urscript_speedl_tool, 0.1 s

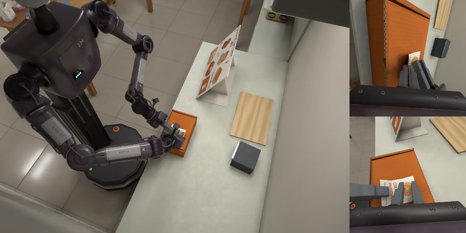R 17 1105 569, 38 66 65, 86 0 -51, 16. L -33 1099 590, 70 67 -25, 63 -74 -23, 0. Base. Camera 1996, -1 86 52, 100 1 0

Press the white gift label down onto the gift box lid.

speedl(in_tool([0.000, 0.000, 0.000, 0.00, 0.00, 0.00]), a=5) # right
rq_move(217) # right
speedl(in_tool([0.000, 0.000, 0.000, 0.00, 0.00, 0.00]), a=5) # left
rq_move(225) # left
set_base([0.000, 0.000, 0.00])
